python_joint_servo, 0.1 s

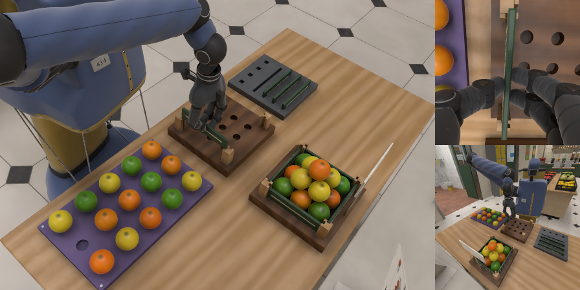R joints 141 33 -114 126 -67 37 104, 567 -99 109, 0 4 -100, 20 98 3, 3, tips 0 -13 176, 15 12 178, -15 12 178. Torso joints 390. Base. Camera 914 -778 945, -26 58 -77, 87 49 8
arm.servo_j([2.454, 0.570, -1.995, 2.197, -1.168, 0.640, 1.808])
arm.gripper.move(0.003)
arm.move_thumb(0.000, -0.013, 0.176)
arm.move_index(0.015, 0.012, 0.178)
arm.move_middle(-0.015, 0.012, 0.178)
torso.move(0.390)
base.move(0.000, 0.000, 0.000)

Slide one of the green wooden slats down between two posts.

arm.servo_j([2.449, 0.569, -1.995, 2.202, -1.166, 0.629, 1.812])
arm.gripper.move(0.000)
arm.move_thumb(0.000, 0.001, 0.170)
arm.move_index(0.015, 0.001, 0.174)
arm.move_middle(-0.015, 0.001, 0.173)
